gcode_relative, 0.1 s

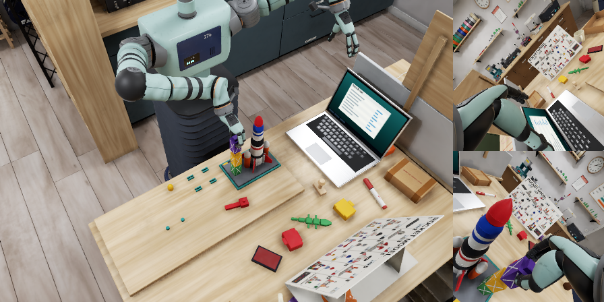R 429 -80 227, 3 0 -100, 100 -1 3, 25, tips 11 18 104, 17 55 105, 4 56 105. L 438 340 440, 0 0 -100, -100 0 0, 81, tips 13 10 103, 18 -89 104, 3 -90 105. Base. Camera 1097 -550 1254, -51 32 -80, 56 83 -2

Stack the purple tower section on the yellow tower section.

T1 G91 G1 X0.7 Y0.9 Z-0.2 A0.0 B0.0 C-0.7 S9.4
